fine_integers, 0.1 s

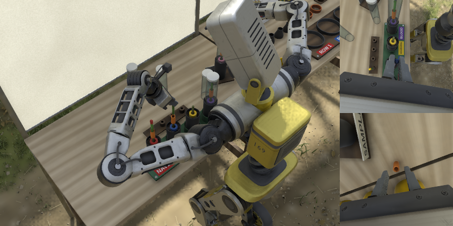R 484 -362 59, 0 0 -100, 98 -18 0, 38. L 263 167 270, -10 -56 -83, -98 17 0, 10. Base. Camera -386 707 1261, 49 -39 -78, -65 -76 -3
48392,-36237,5932,-24119,-20090,-26,3807,26341,16747,27039,16926,-20213,5261,1033,0,0,0

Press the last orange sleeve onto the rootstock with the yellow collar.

48429,-36179,5557,-24124,-20087,-23,3807,26344,16809,26835,16931,-20202,5197,918,-17,0,1
